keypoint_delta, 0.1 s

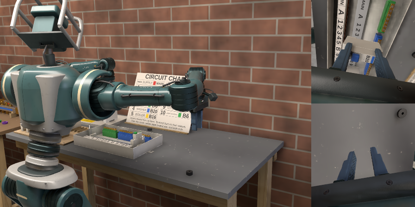R 152 424 1392, 0 100 0, -58 0 -82, 30. L -234 404 1665, -1 100 0, 58 1 81, 44. Base. Camera 569, -1 23 97, 100 3 0

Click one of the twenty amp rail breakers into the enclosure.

R500500500 L542500457498500491508500506
